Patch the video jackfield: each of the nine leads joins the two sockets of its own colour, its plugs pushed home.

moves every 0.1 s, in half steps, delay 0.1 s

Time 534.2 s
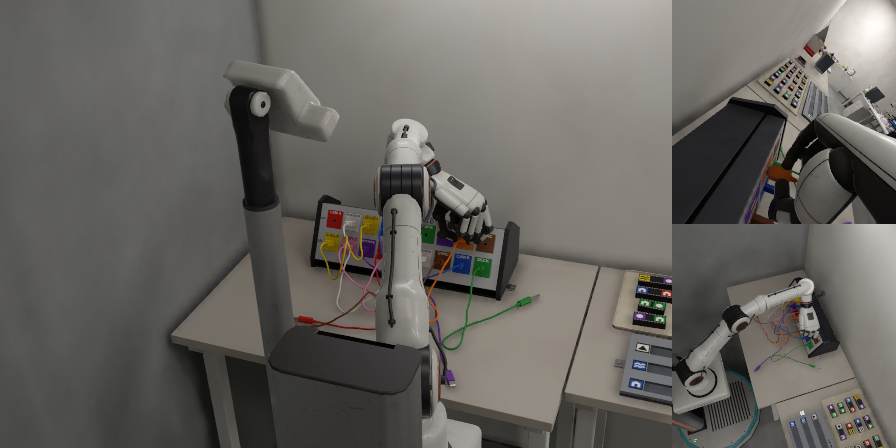C530 R556761677497600491591499459005t524547654i525583657m509563589r486561580l469559573e517678591

hold
R501504503497496497500
R501504504496496494500
R501504504501502503500
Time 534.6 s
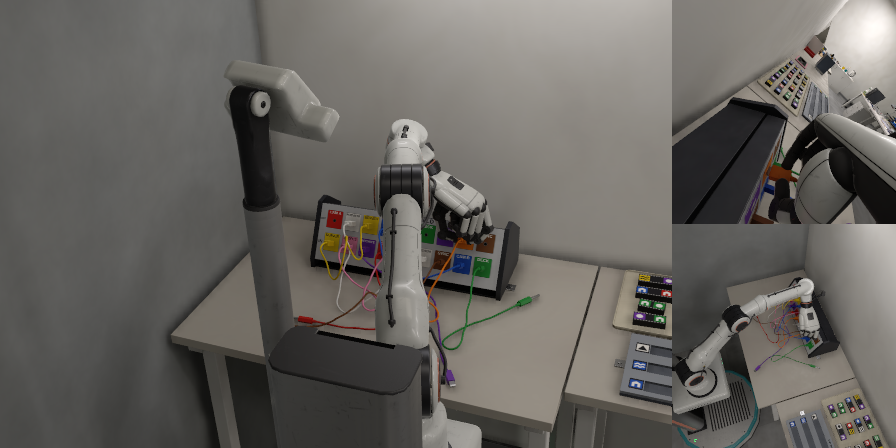C530 R556761677499599490592497461005t524548654i526583657m509564589r486561580l469559573e517678591

R503504503506506513500
R503504503501500503500
R501504504494492492500
R501504504498498499500
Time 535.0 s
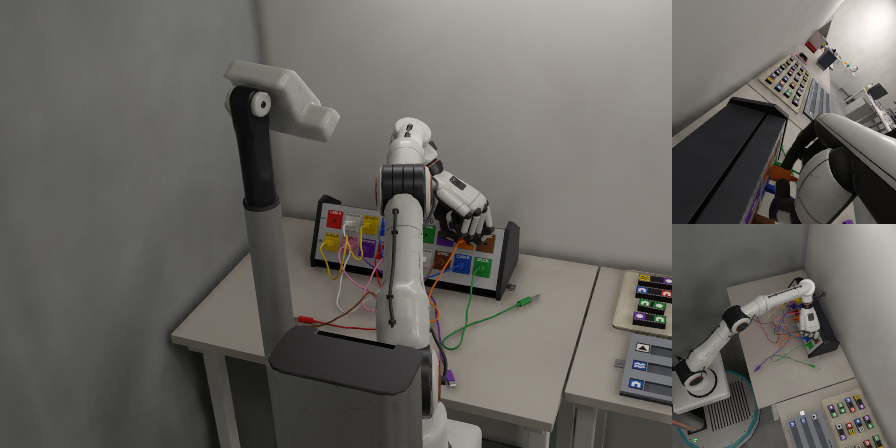C530 R556761678497600491591499460004t524548654i525584657m509564589r486561580l469559573e517678591

R503504503503506510500
R502504505501500503500
R501506504495492490500
R501506504499498497500
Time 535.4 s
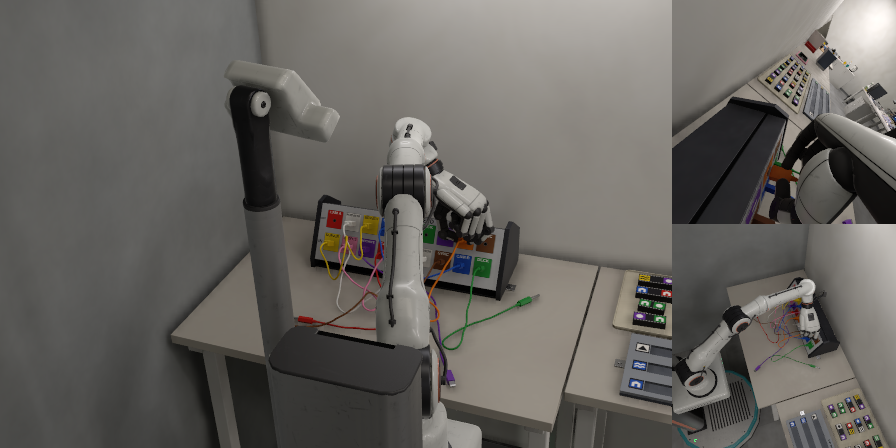C530 R556761678497600491591499459004t524548654i525584657m509564589r486561580l469559573e517678591

R502506505504506512500t504528485
R502504505502502507500
R502504505497496497500
hold
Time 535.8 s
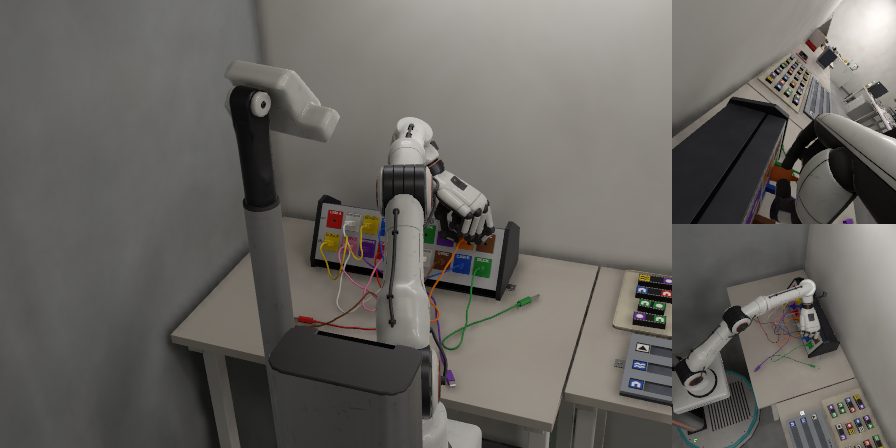C530 R557761678494600493591502458004t522548654i525584657m509564589r486561580l469559573e518678591

hold
R498506506499502497500
R496508505498506495500
R495508507497504497500
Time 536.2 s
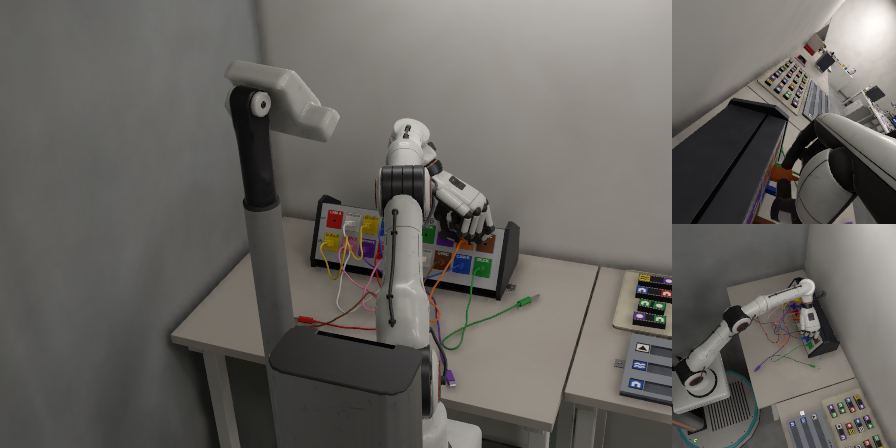C530 R557762678498600491590498457004t522549653i525584657m509564589r486561580l469559573e517680592

R495506507498502499500
R498506506498502499500
R500508506498500499500
hold
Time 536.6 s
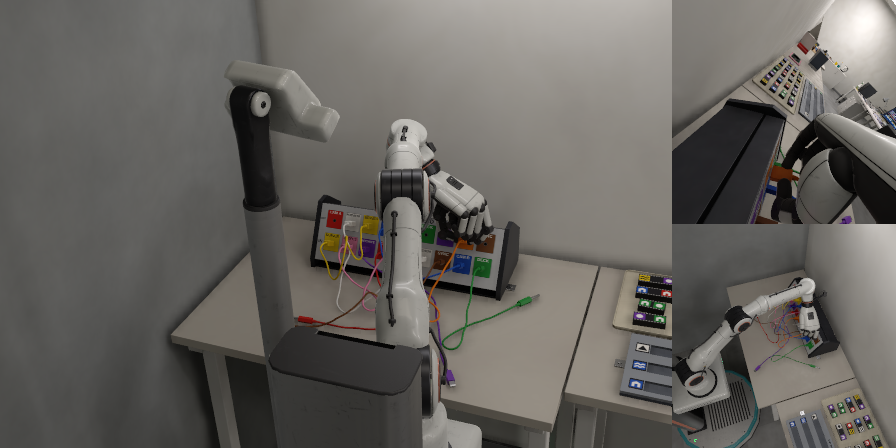C530 R557762678499600491589497454004t521549653i525584657m509564589r486561580l469559573e517682593

R497508508
hold
R499508508
hold
R500508506
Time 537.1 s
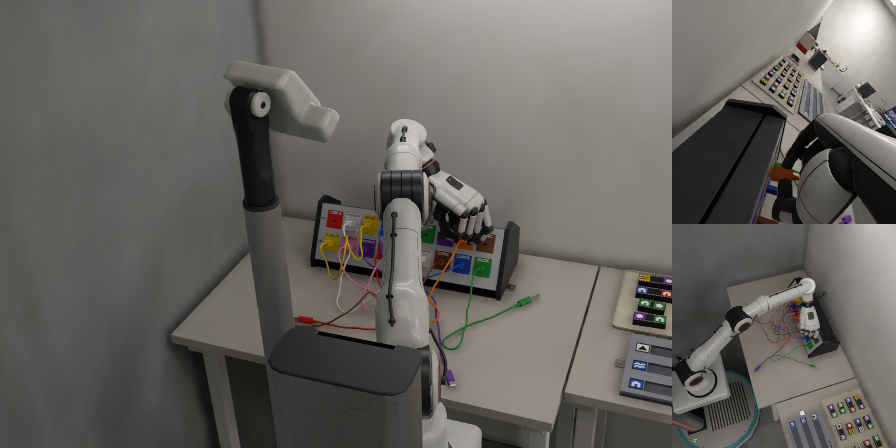C530 R557762678499600491589497454003t521549653i525584657m509564589r486561580l469559573e517682594

hold
hold
R497508508496498494500
R497510508493500489500
R497510508498506499500
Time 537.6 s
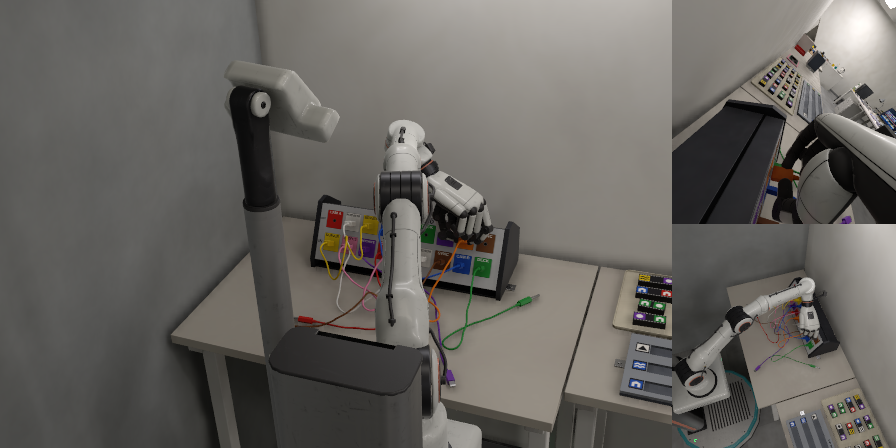C530 R557762678502599489588494454003t520549653i525584657m509564589r486561580l469559573e517683594

R499508508503510510500
R499508508497502501500
R498508506493494491500
R497506503498498499500
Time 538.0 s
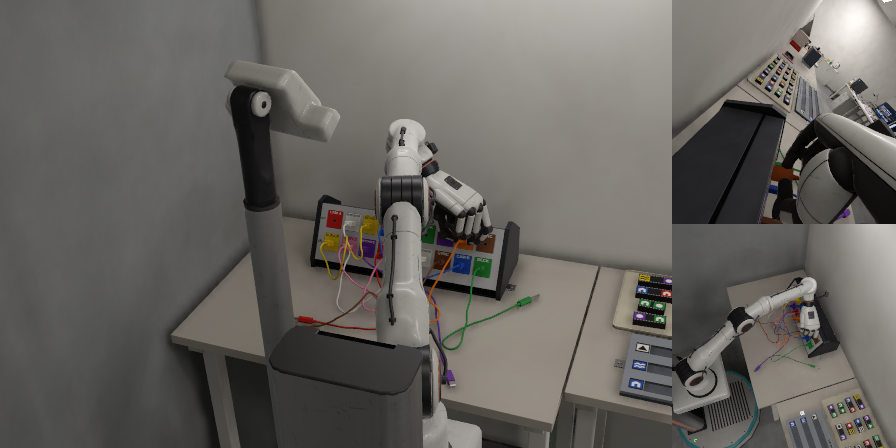C530 R557762679502599489586493450003t520550653i525585657m509564589r486561580l469559573e517686596

R499506504503504510500
R499506504499498502500
R498506506493492491500
R498506506496496499500
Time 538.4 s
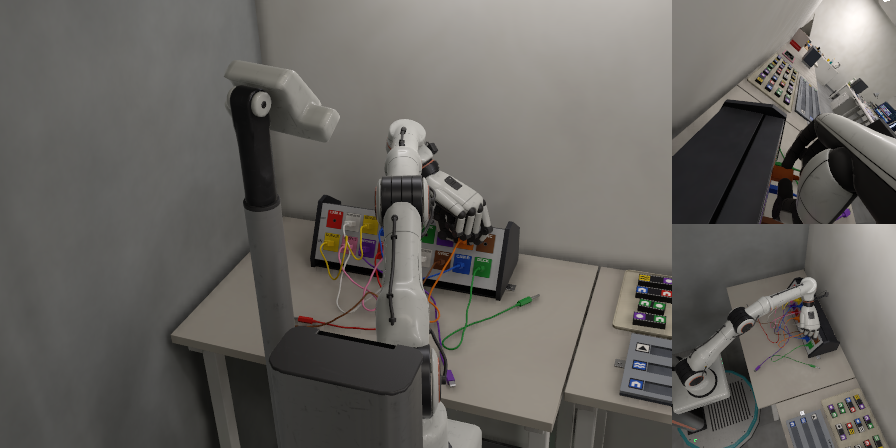C530 R557762679501599489586493450003t521550653i525585657m509564589r486561580l469559573e517686596

R499506504505504510500
R501506504502502507500
R498506506497496497500
R498506506
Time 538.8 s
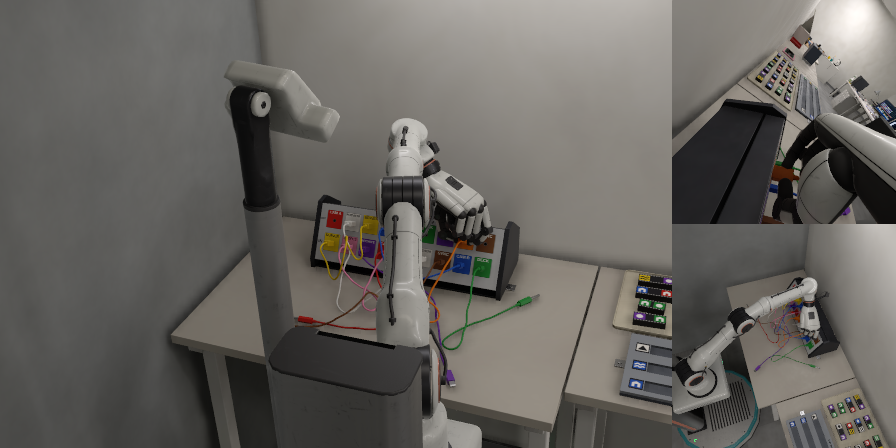C530 R557763679500600490586495449003t520550653i525585657m509564589r486561580l469559573e517687596

R498506506496496499500
hold
hold
R499504504t506520491i505476487
R497502501t502507497i502491496
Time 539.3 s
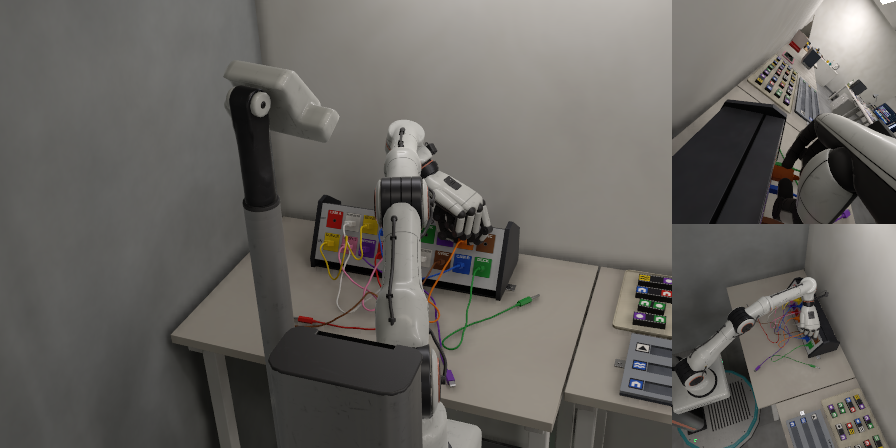C530 R557763679501599489586494450003t520550653i525585657m509564589r486561580l469559573e517687597

R497500501t500499500i500500501
R497498501t500499500i500501500
R498490499t500498500i500501500
R496478494t500497500i500501499
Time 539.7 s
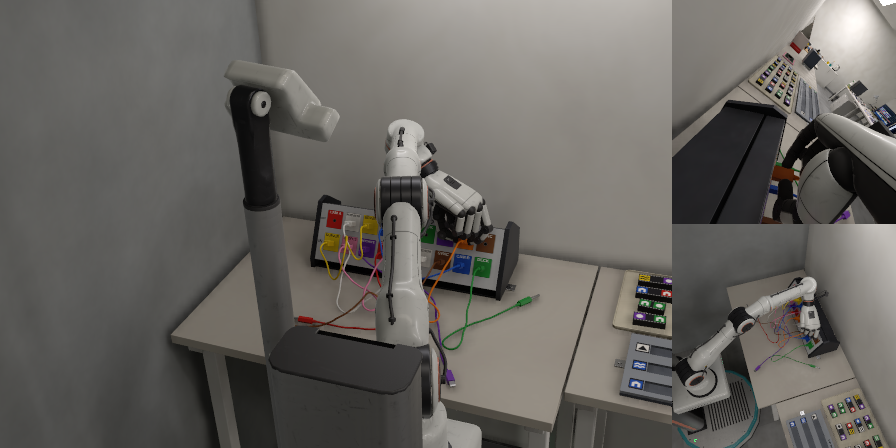C530 R557762680501599489587494450006t520549653i525587658m509564589r486561580l469559573e517687597

R492454487t501494500i500504498m500499503r500499502l500499502
R489436477t503496501m500499508r500500505l500500504
R490438469t503497501m500497510r500499506l501497507
R492450470t503499501i499500500m500499510r500495506l501499504
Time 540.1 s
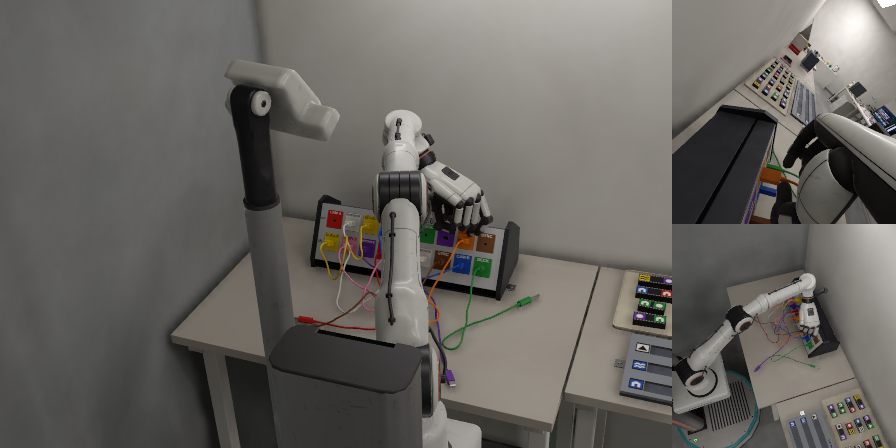C530 R555752677501599489587494451012t522543654i525592657m509562595r486561583l469559576e516679592

R494472481i500499500m500500508r500496506l501497505
R499490491r500499506l501498504
Rm500501503r500501505l501498504
Rr500500503l501500503
